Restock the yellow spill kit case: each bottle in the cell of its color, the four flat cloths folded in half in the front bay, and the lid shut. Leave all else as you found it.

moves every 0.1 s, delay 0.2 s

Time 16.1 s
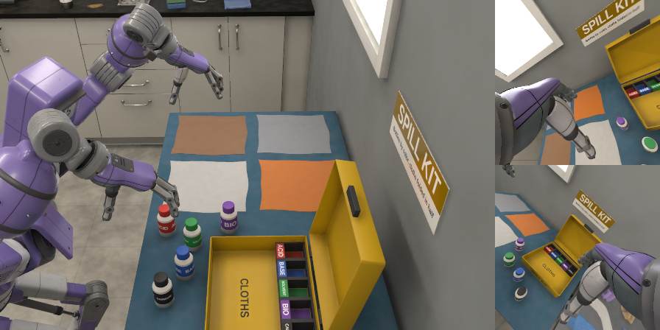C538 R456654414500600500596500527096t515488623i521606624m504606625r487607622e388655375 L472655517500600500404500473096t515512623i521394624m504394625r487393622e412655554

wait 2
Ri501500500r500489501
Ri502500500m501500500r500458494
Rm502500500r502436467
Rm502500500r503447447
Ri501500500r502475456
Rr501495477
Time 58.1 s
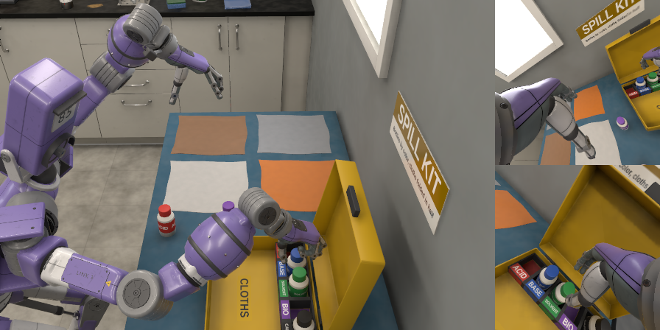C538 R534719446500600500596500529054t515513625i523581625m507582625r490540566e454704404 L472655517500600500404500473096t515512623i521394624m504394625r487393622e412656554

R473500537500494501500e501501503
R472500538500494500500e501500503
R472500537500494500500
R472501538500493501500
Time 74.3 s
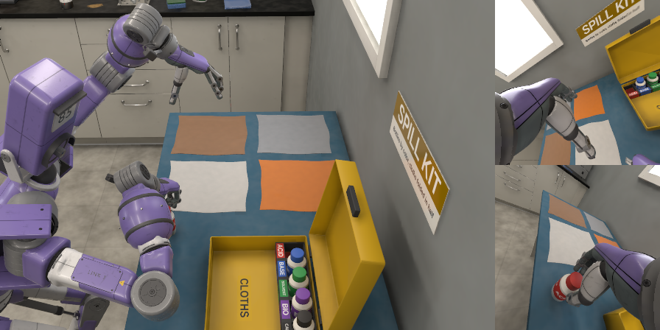C538 R446735500500600500552500586046t515516625i524577625m506577625r490541566e456716412 L472655517500600500404500473096t515512623i521394624m504394625r487393622e412656554

Rt500505500i500495500m500495500
Rt500505500i500495500m500495500
Rt500505500i500495500m500495500
Rt500506500i500495500m500495500
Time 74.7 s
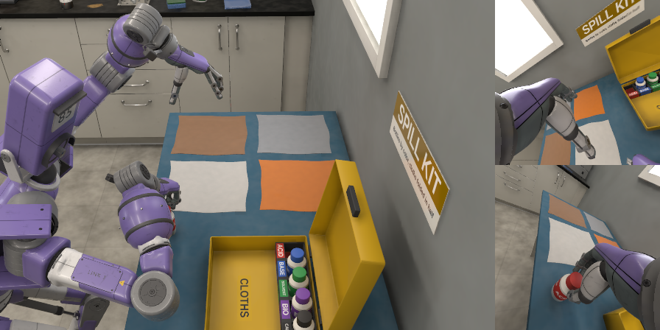C538 R446735500500600500552500586036t515521625i524572625m506571625r490541566e456716412 L472655517500600500404500473096t515512623i521394624m504394625r487393622e412656554

Rt500501500i500501500m500495500
Rt500506498i500498499m500498499
Rt501514496i499494498m500495497r500500498
Rt501518495i499492498m500494497r500500497
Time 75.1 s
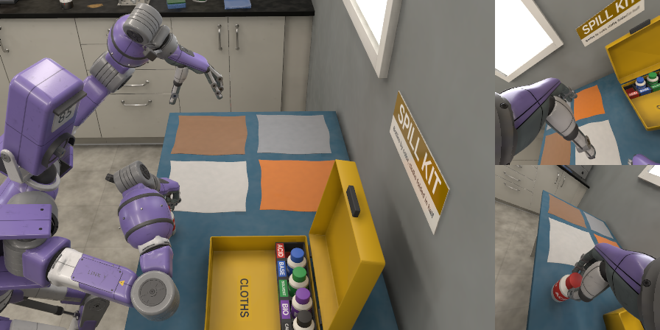C538 R446735500500600500552500586029t515524625i524569626m506567626r490541566e456716412 L472655517500600500404500473096t515512623i521394624m504394625r487393622e412656554

Rm500493497
Rt501515496r500500497
Ri499492498r500500497
hold
Rr500500497
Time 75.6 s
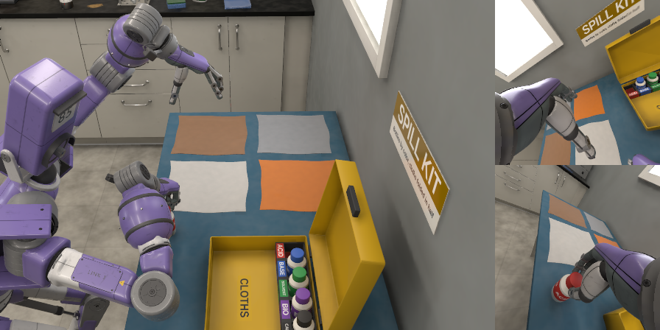C538 R446735500500600500552500586027t515526624i524569625m506567625r490541563e456716412 L472655517500600500404500473096t515512623i521394624m504394625r487393622e412656554

hold
hold
R500492500r500501497
R500483500
R500472500
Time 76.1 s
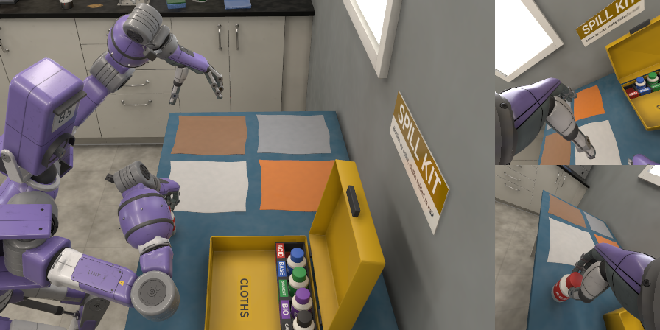C538 R446735500500600500552500586027t515526624i524568625m506567625r490541559e456716412 L472655517500600500404500473096t515512623i521394624m504394625r487393622e412656554

R500466500r500501499
R502460500t502517495i499491498m500492497
R505459499499501500500t502519495i498490498m500491497r500501499
R513468495499505500500t502521493i498489497m500490496
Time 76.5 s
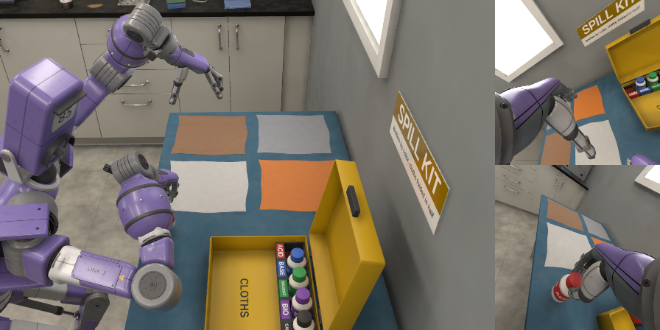C538 R446725500500600500552500586027t515526624i524568625m506567625r490542556e458710415 L472655517500600500404500473096t515512623i521394624m504394625r487393622e412656554

R523478492500510500500t502521494
R534489488500514500500
R541495486500517500500
R543500485500518500500
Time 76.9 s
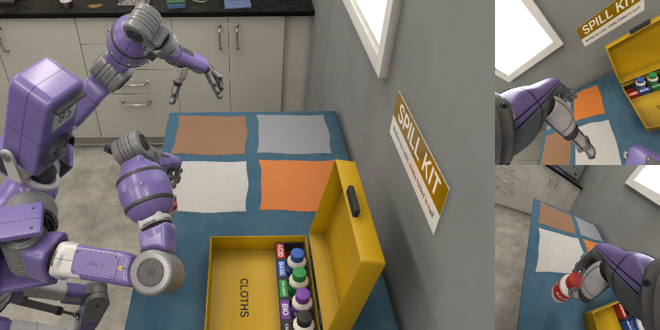C538 R451712498500600500557500582026t515527624i524568625m506567625r490543555e458702416 L472655517500600500404500473096t515512623i521394624m504394625r487393622e412656554

R542501485500518500500e496497487
R543501484500518500500e497498491
R543499485500517499500e498498494
R544500485500518499500
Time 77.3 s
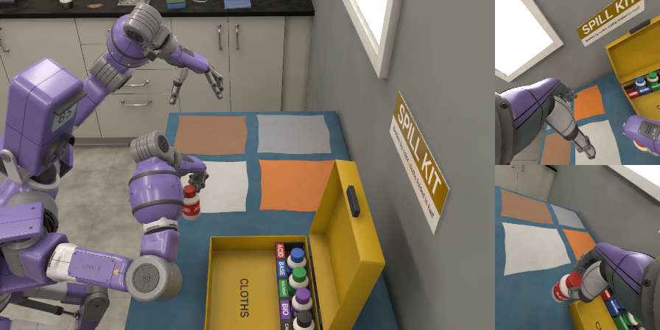C538 R469711492499600500576501566026t515527624i524568625m506567625r490543555e457701412 L472655517500600500404500473096t515512623i521394624m504394625r487393622e412656554

R543499485500518499500
R543500485500518499500
R542500486500517499500
R543500485500517500500
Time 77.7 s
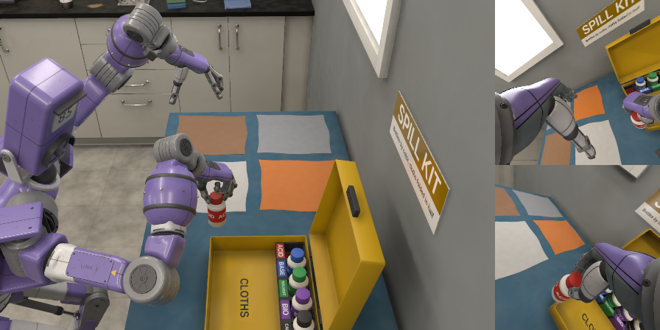C538 R486711486499600500590501545026t515527624i524568625m506567625r490543555e456701410 L472655517500600500404500473096t515512623i521394624m504394625r487393622e412656554

R543500485499518500500
R543500485499518499500
R543500487500516499500
R544500489500513499500
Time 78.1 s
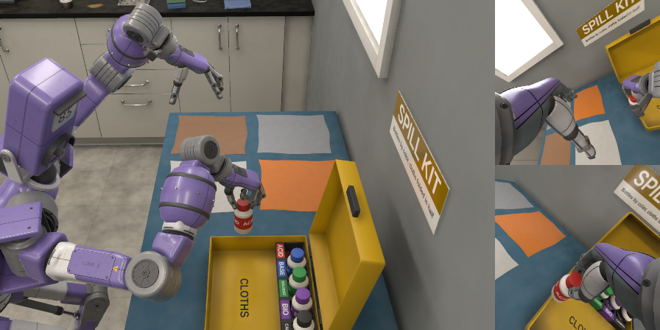C538 R504711480499600500598501521026t515527624i524568625m506567625r490543555e457700413 L472655517500600500404500473096t515512623i521394624m504394625r487393622e412656554

R544501492500510499500e503492518
R544504495500507499500e504491522
R541507497500504499500e502494521
R531514499500502499500
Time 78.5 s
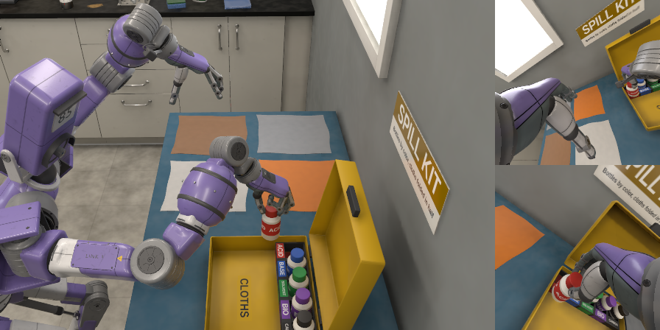C538 R522712475499600500600501502026t515527624i524568625m506567625r490543555e459697420 L472655517500600500404500473096t515512623i521394624m504394625r487393622e412656554

R520519500
R510522500
R503518501500500499500
R500511501
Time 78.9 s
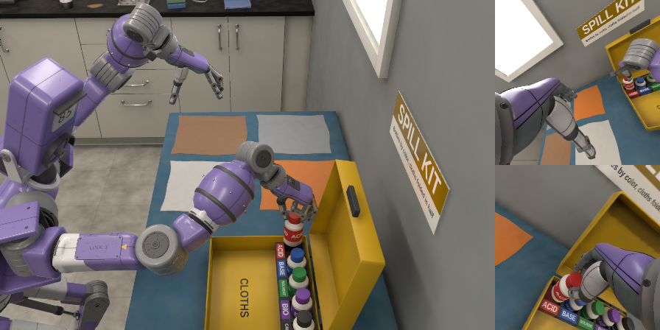C538 R535717474499600500600501497026t515527624i524568625m506567625r490543555e460697427 L472655517500600500404500473096t515512623i521394624m504394625r487393622e412656554

hold
hold
hold
R500501500
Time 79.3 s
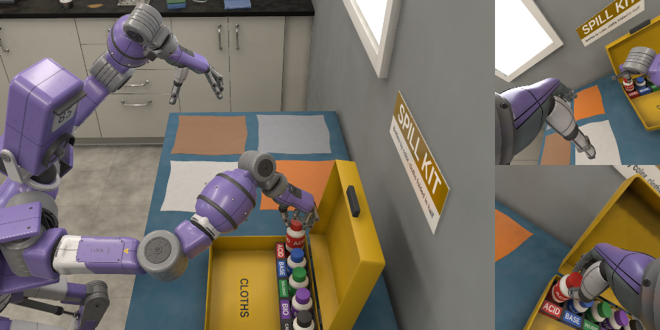C538 R536722474499600500600501497026t515527624i524568625m506567625r490543555e460700426 L472655517500600500404500473096t515512623i521394624m504394625r487393622e412656554

R500503501500501499500
R499505501
R499506500
R500506500
R500506500
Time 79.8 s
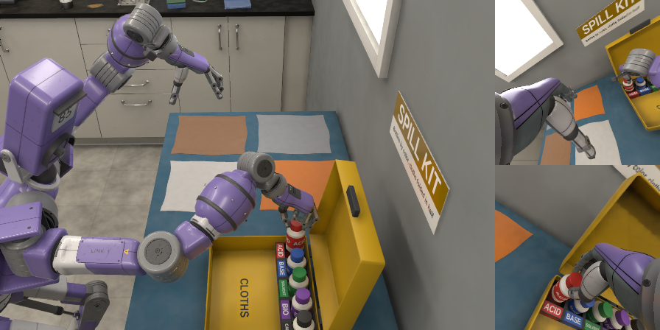C538 R536723475500600500600500496026t515527624i524568625m506567625r490543555e460701426 L472655517500600500404500473096t515512623i521394624m504394625r487393622e412656554

R500505501
R500505500
R500506500
R500506500
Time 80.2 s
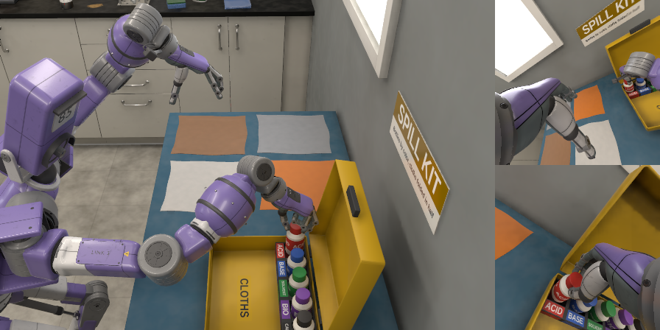C538 R536726475500600500600500496026t515527624i524568625m506567625r490543555e460702425 L472655517500600500404500473096t515512623i521394624m504394625r487393622e412656554

R500506500
R500506500
R500506500
R500506500
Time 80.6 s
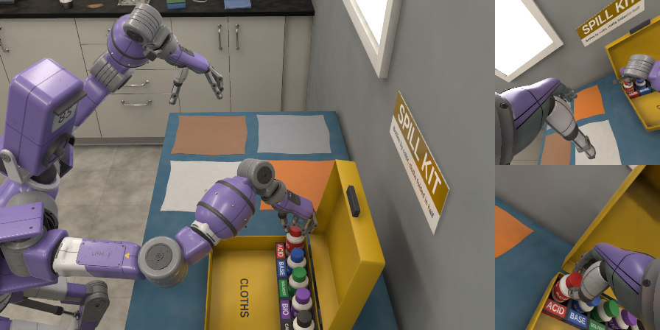C538 R536728475500600500600500496026t515527624i524568625m506567625r490543555e460704425 L472655517500600500404500473096t515512623i521394624m504394625r487393622e412656554

R500505500
R500506500
R500506500
R500506500
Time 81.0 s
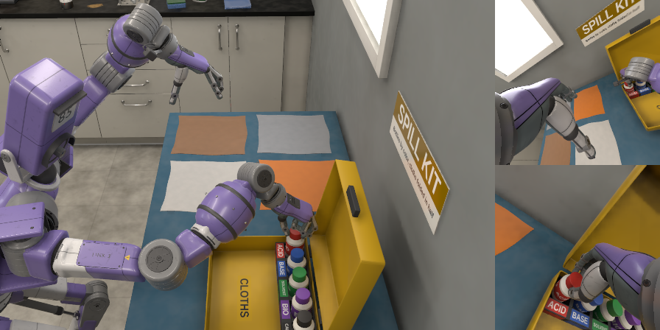C538 R536731475500600500600500496026t515527624i524568625m506567625r490543555e460705424 L472655517500600500404500473096t515512623i521394624m504394625r487393622e412656554

R500505500
R500505500
R500505500
hold
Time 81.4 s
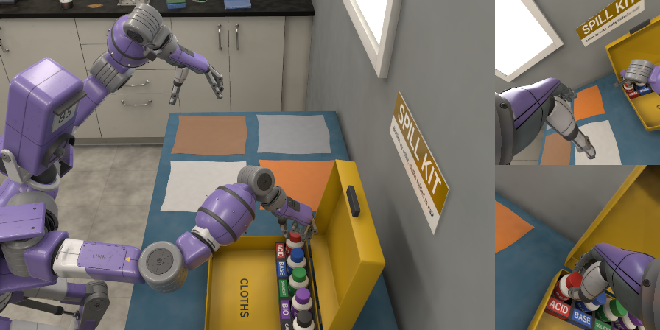C538 R536733475500600500600500496026t515527624i524568625m506567625r490543555e460706424 L472655517500600500404500473096t515512623i521394624m504394625r487393622e412656554

R500500500
hold
hold
hold
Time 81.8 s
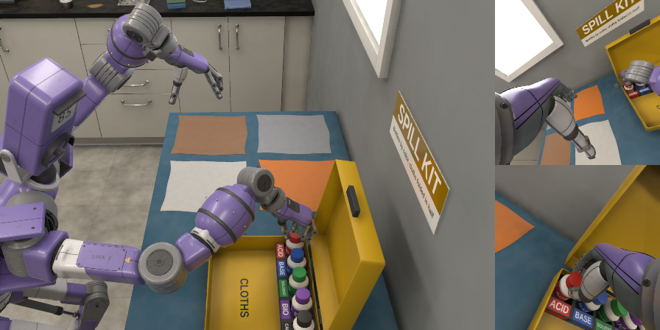C538 R536734474501600500600499496026t515526624i524568625m506567625r490543555e460707424 L472655517500600500404500473096t515512623i521394624m504394625r487393622e412656554

hold
R500500500
Rt502516496i499492498m499493498
Rt500505499i500497499m500498499
Rt500499500i500501500m500501500
Rt500499500i500501500
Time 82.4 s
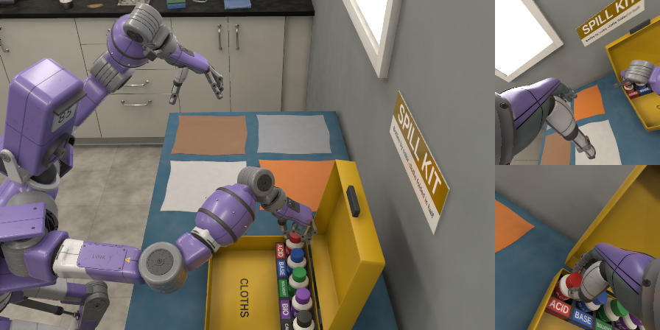C538 R536734475500600500600500496026t515526624i524568625m506567625r490543555e460707424 L472655517500600500404500473096t515512623i521394624m504394625r487393622e412656554

Rt500498500i500502500m500502500
Rt500498500i500502500m500502500
Rt500494500i500506500m500506500r500499502
Rt500492500i500508500m500508500r500499505
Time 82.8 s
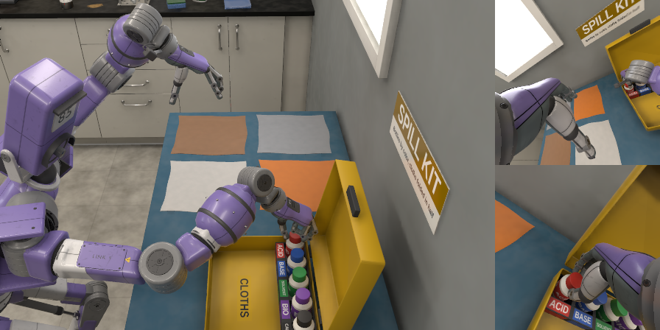C538 R536734475500600500600500496031t515524624i524570625m506569625r490543555e460707424 L472655517500600500404500473096t515512623i521394624m504394625r487393622e412656554

Ri500506500m500507500r500498508
Rr500498506
Rt500499500r500499505
Rr500500503
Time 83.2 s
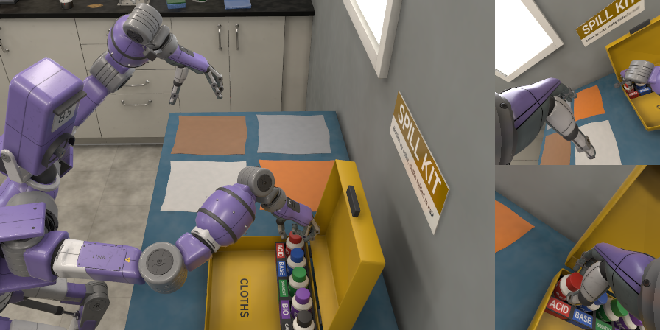C538 R536734475500600500600500496046t515516624i524578625m506577625r490541561e460707424 L472655517500600500404500473096t515512623i521394624m504394625r487393622e412656554

hold
hold
R500493500r500500501 L497505504
R500484500 L494510508
R499474501 L491517514
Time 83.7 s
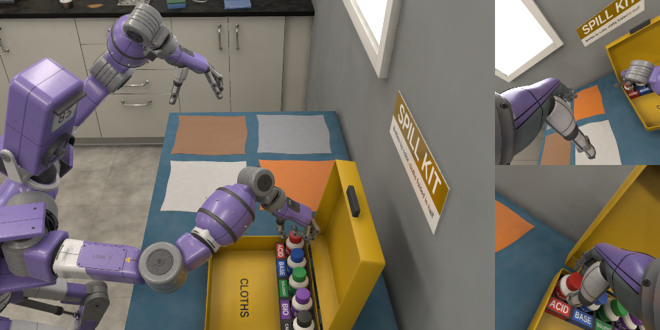C538 R536734475500600500600500496047t515516624i524578625m506577625r490541565e460707424 L472655517500600500404500473096t515512623i521394624m504394625r487393622e412656554

R497469501 L489522517
R491469502500498500500 L486527520
R482474503500497500500 L484528522
R470484505500496500500 L484529523e485517535
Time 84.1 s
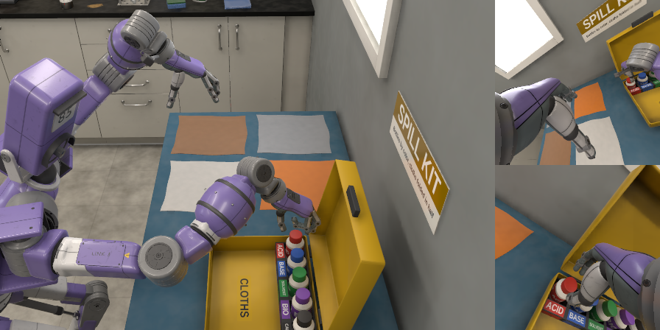C538 R536725475500600500600500496047t515516624i524578625m506577625r490541566e460702426 L469661522500600500404500473096t515512623i521394624m504394625r487393622e411660563

R460494507500495500500 L485531522e481515534
R455500509500493501500 L487533518
R454500509500493501500e496505482 L491535512
R455501509500493501500e496502484 L496537505
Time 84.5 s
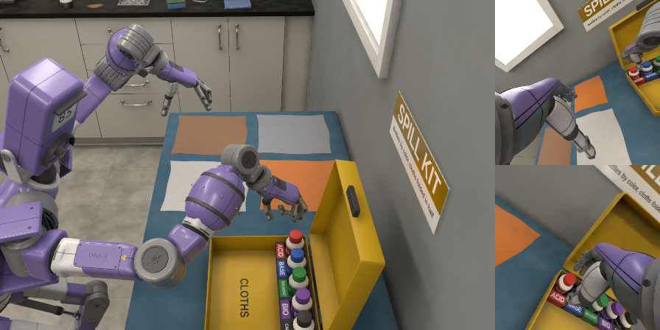C538 R525718477501600500600499502047t515516624i524578625m506577625r490541566e459701420 L463673531501600500404500473096t515512623i521394624m504394625r487393622e405668577

R454501509500493501500 L499540501
R455501509500494501500 L500541498
R455500509500494501500 L501541497
R454500509500493501500e497493492 L501541496
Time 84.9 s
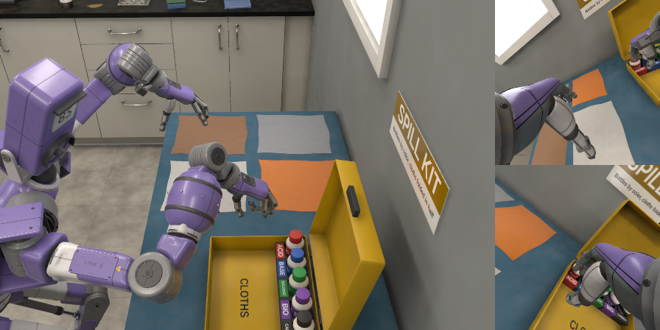C538 R506718480501600500599499512047t515516624i524578625m506577625r490541566e457703413 L460688534500600500404500473096t515512623i521394624m504394625r487393622e402676585

R455500509500493501500e496485490 L501540497
R458500508500494501500e496482492 L500537497
R462501508500494502500e496482493 L500533497
R470501506500495501500e496483494 L501527498
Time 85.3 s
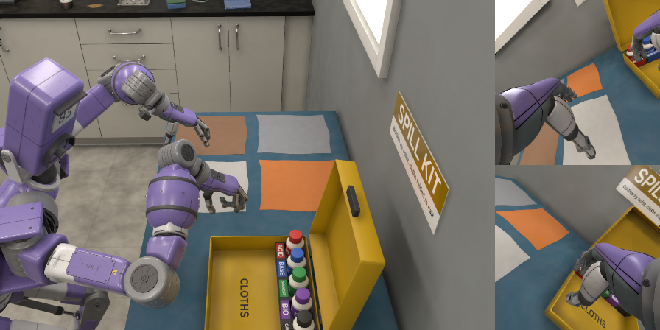C538 R487717483501600500598499521047t515516624i524578625m506577625r490541566e456701410 L460705533500600500404500473096t515512623i521394624m504394625r487393622e403685588

R479500504500497501500 L501520499
R489500502 L500510499
hold
L500500500
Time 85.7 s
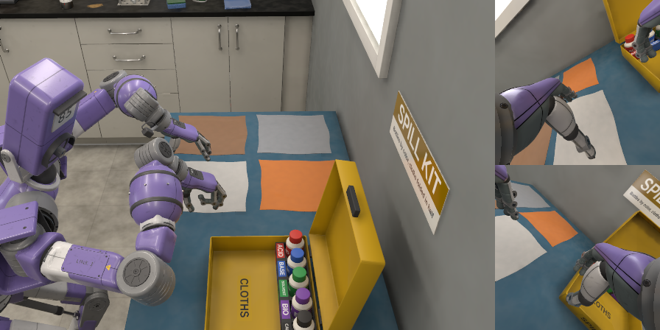C538 R475718486501600500596499527047t515516624i524578625m506577625r490541566e455695408 L461717532500600500404500472096t515512623i521394624m504394625r487393622e403691589

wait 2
Rt500497500i499504501m500502500r500499501
Rt500488501i499513502m500509501r500498514
Rt500479500i498519501m499519501r499507537
Rt500476498i498523498m498525500r497544553
